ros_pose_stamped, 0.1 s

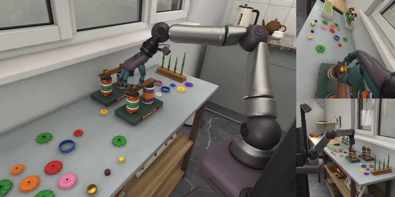R 488 245 160, 0 0 -100, 14 99 0, 42, tips 15 18 124, 23 75 126, 6 75 125, -10 41 64, -21 39 59. Base. Camera -120 596 536, 69 -49 -53, -54 -84 8
pose: {position: {x: 0.4880, y: 0.2449, z: 0.1598}, orientation: {x: -0.069, y: -0.998, z: 0.001, w: 0.000}}
gripper: {position: 0.0424}
thumb: {thumb_x: 0.0148, thumb_y: 0.0178, thumb_z: 0.1240}
index: {index_x: 0.0235, index_y: 0.0753, index_z: 0.1255}
middle: {middle_x: 0.0061, middle_y: 0.0752, middle_z: 0.1253}
ring: {ring_x: -0.0100, ring_y: 0.0410, ring_z: 0.0645}
little: {little_x: -0.0213, little_y: 0.0388, little_z: 0.0589}
base: {forward: 0.0000, left: 0.0000, turn_left: 0.000}

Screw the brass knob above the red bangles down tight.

pose: {position: {x: 0.4878, y: 0.2448, z: 0.1600}, orientation: {x: -0.068, y: -0.998, z: 0.001, w: 0.000}}
gripper: {position: 0.0428}
thumb: {thumb_x: 0.0149, thumb_y: 0.0179, thumb_z: 0.1241}
index: {index_x: 0.0234, index_y: 0.0752, index_z: 0.1256}
middle: {middle_x: 0.0061, middle_y: 0.0750, middle_z: 0.1254}
ring: {ring_x: -0.0100, ring_y: 0.0407, ring_z: 0.0653}
little: {little_x: -0.0209, little_y: 0.0389, little_z: 0.0599}
base: {forward: 0.0001, left: 0.0000, turn_left: 0.000}
